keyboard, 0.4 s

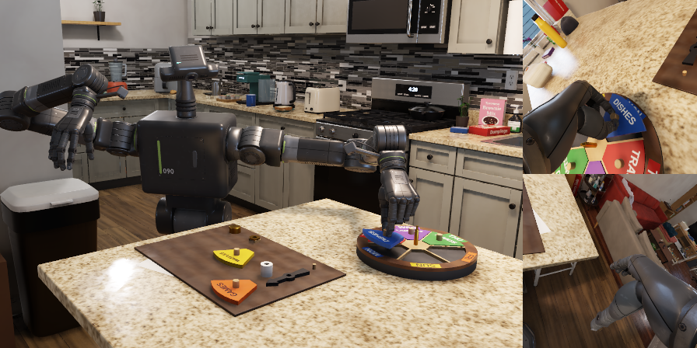R -464 290 1329, 0 100 0, -20 0 -98, 96, tips 15 -12 123, 21 106 124, 4 106 125, -13 107 122, -28 104 102. L 295 405 1149, -8 100 -3, -14 2 99, 3, tips 15 -33 124, 16 -57 126, 6 -45 62, -10 -43 56, -22 -42 51. Base. Camera 484, 0 23 97, 100 -1 0

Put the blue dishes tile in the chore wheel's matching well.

L> d8 f8 w1 e1 x2
